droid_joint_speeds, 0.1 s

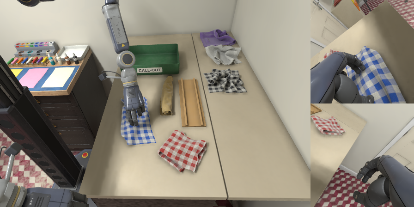R joints 96 101 -143 103 57 9 40, 350 -437 117, 10 13 -99, 99 -2 10, 26, tips 15 26 124, 24 67 126, 6 67 125, -10 40 66, -21 39 60. L joints 0 89 -146 76 24 6 73, 448 -55 36, 3 1 -100, -20 98 1, 58, tips 15 -10 124, 24 -83 125, 6 -83 125, -10 -41 66, -22 -39 60. Torso joints 783. Base. Camera 602 -599 641, -8 71 -70, 100 4 -7

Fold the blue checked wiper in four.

[0.00, 0.00, 0.00, 0.00, 0.00, 0.00, 0.00, 0.73, 0.000, 0.000, 0.000, 0.000, 0.000, 0.000, 0.000, 0.000, 0.000, 0.000, 0.000, 0.000, 0.000, 0.000, 0.000, 0.02, -0.06, 0.00, -0.07, -0.02, 0.03, -0.03, 0.40, 0.000, 0.000, 0.000, 0.000, 0.000, 0.000, 0.000, 0.000, 0.000, 0.000, 0.000, 0.000, 0.000, 0.000, 0.000, 0.000, 0.000, 0.000, 0.00]
